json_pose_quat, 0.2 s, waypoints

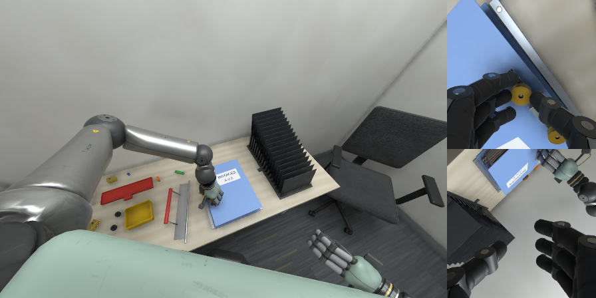R 272 -276 239, 68 69 -26, -41 65 64, 32, tips 0 -26 145, 23 23 147, 0 24 147, -23 24 146. L 398 118 79, -2 -5 -100, 20 98 -5, 19, tips 0 18 144, 23 -12 145, 0 -19 147, -23 -12 145. Base. Head 10 50. Camera 129 12 796, 63 11 -77, 17 -98 0
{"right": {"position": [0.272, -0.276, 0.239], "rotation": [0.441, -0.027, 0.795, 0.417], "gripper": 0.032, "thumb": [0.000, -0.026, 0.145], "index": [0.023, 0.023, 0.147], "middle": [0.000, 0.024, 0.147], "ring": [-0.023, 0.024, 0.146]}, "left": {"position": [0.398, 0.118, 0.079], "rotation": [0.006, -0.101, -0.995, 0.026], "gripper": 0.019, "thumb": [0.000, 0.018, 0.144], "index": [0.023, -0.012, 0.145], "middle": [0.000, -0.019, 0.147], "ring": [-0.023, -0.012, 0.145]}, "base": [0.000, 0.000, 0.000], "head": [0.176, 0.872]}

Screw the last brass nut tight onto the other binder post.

{"right": {"position": [0.272, -0.276, 0.240], "index": [0.023, 0.023, 0.146], "middle": [0.000, 0.023, 0.147]}, "left": {"position": [0.399, 0.118, 0.078], "rotation": [0.012, -0.331, -0.943, 0.023], "gripper": 0.005, "thumb": [0.000, 0.009, 0.141], "index": [0.023, -0.012, 0.144], "middle": [0.000, -0.009, 0.144], "ring": [-0.023, -0.012, 0.144]}}
